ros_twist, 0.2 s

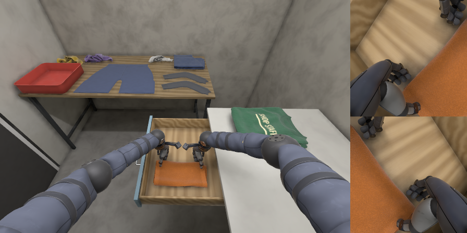R 550 -132 712, -44 -11 -89, 86 23 -45, 57, tips 15 10 124, 21 83 125, 4 82 125, -13 82 122, -28 83 110. L 560 68 712, -43 13 -89, -86 25 45, 56, tips 15 -11 124, 21 -82 125, 4 -81 125, -13 -82 122, -28 -84 109. Base. Head 0 45. Camera 132 0 1494, 71 0 -71, 0 -100 0

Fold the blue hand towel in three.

right_twist: {linear: {x: 0.001, y: -0.002, z: 0.010}, angular: {x: 0.00, y: 0.00, z: 0.00}}
right_gripper: {position: 0.057}
right_thumb: {thumb_x: 0.000, thumb_y: 0.000, thumb_z: 0.000}
right_index: {index_x: 0.000, index_y: 0.000, index_z: 0.000}
right_middle: {middle_x: 0.000, middle_y: 0.000, middle_z: 0.000}
right_ring: {ring_x: 0.000, ring_y: 0.000, ring_z: 0.000}
right_little: {little_x: 0.000, little_y: 0.000, little_z: 0.000}
left_twist: {linear: {x: 0.000, y: 0.000, z: 0.008}, angular: {x: 0.00, y: 0.00, z: 0.00}}
left_gripper: {position: 0.056}
left_thumb: {thumb_x: 0.000, thumb_y: 0.000, thumb_z: 0.000}
left_index: {index_x: 0.000, index_y: 0.000, index_z: 0.000}
left_middle: {middle_x: 0.000, middle_y: 0.000, middle_z: 0.000}
left_ring: {ring_x: 0.000, ring_y: 0.000, ring_z: 0.000}
left_little: {little_x: 0.000, little_y: 0.000, little_z: 0.000}
cmd_vel: {linear: {x: 0.000, y: 0.000}, angular: {z: 0.00}}
head: {pan: 0.00, tilt: 0.00}
